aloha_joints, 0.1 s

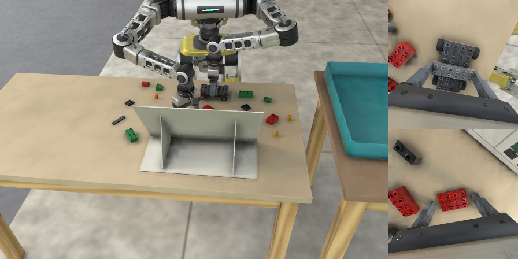R joints 79 31 -95 93 -101 80 27, 451 -113 14, 0 -1 -100, 60 -80 0, 88. L joints 90 15 -107 121 -99 76 8, 278 9 45, 0 0 -100, -99 17 0, 95. Torso joints 299. Base. Camera 1615 -70 948, -76 -1 -65, 1 100 -3
[1.566, 0.266, -1.860, 2.117, -1.730, 1.322, 0.133, 0.86, 1.371, 0.537, -1.665, 1.628, -1.757, 1.392, 0.472, 0.80, 0.299, 0.000, 0.000, 0.000]

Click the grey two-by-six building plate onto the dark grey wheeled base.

[1.569, 0.270, -1.858, 2.116, -1.717, 1.329, 0.126, 0.99, 1.374, 0.538, -1.664, 1.631, -1.756, 1.394, 0.473, 0.44, 0.298, 0.000, 0.000, 0.000]
